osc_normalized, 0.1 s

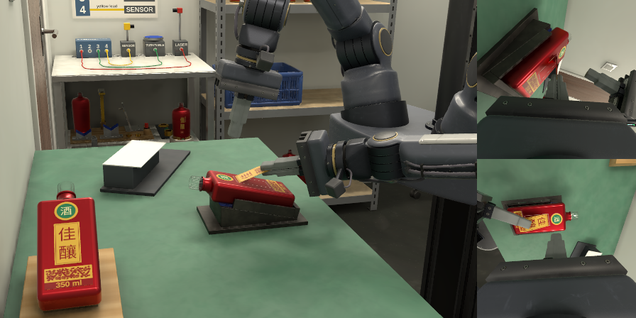R 539 6 991, 23 -6 -97, 94 -24 24, 0. L 487 44 921, 61 -75 -24, 29 -7 96, 0. Base. Camera 1059 929 1291, -47 -82 -32, -87 49 2

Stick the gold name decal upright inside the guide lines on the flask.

[0.022, 0.040, -0.032, 0.000, 0.000, 0.000, 0.99, 0.004, 0.001, -0.018, 0.000, 0.000, 0.000, 1.00, 0.000, 0.000, 0.000]
